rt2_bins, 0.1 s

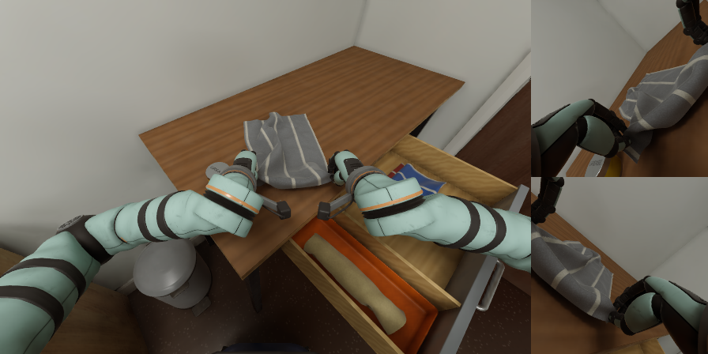R 516 -154 168, 39 0 -92, 92 0 39, 0, tips 14 36 102, 18 48 104, 4 47 104. L 517 34 167, 38 0 -92, -92 0 -38, 0, tips 14 -34 103, 18 -46 105, 4 -47 105. Base. Head 0 36. Camera 214 -1 529, 64 0 -77, 0 -100 0

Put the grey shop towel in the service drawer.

0 127 128 127 128 129 127 255 128 128 128 128 128 128 128 128 128 127 128 127 129 129 128 255 128 128 128 128 128 128 128 128 128 128 128 128 128 128
